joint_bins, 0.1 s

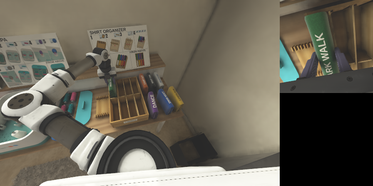R joints -67 98 92 96 82 87 142, 744 175 150, 0 -1 -100, 17 -98 1, 39. Torso joints 638. Base. Camera 245 -5 643, 62 -4 -78, -7 -100 0

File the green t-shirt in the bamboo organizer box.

128 125 131 128 131 125 128 60 128 128 128 128
